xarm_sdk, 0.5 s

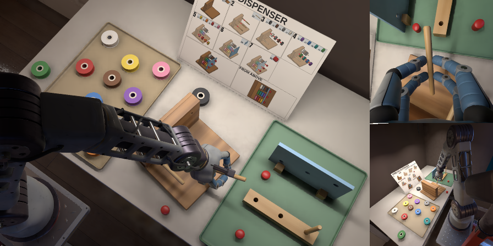R 677 -381 113, 26 -32 -91, -96 -20 -20, 8, tips 18 -15 146, 18 9 146, -18 11 146, -18 -13 146. Base. Camera 413 -458 1124, 30 22 -93, 56 -83 -1
arm.set_servo_cartesian([677.4, -381.2, 112.7, -167.6, -21.1, -83.0])
arm.set_gripper_position(52)
arm.move_thumb(18.4, -14.6, 145.9)
arm.move_index(18.4, 9.2, 146.2)
arm.move_middle(-18.4, 10.6, 146.1)
arm.move_ring(-18.4, -13.0, 146.1)
base.move(0.0, 0.0, 0.0)

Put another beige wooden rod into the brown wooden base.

arm.set_servo_cartesian([677.4, -333.1, 103.2, -175.2, -6.0, -95.5])
arm.set_gripper_position(0)
arm.move_thumb(18.4, -10.0, 143.8)
arm.move_index(18.4, 2.0, 143.5)
arm.move_middle(-18.4, 2.6, 143.0)
arm.move_ring(-18.4, -5.4, 143.1)
base.move(0.0, 0.2, 0.0)
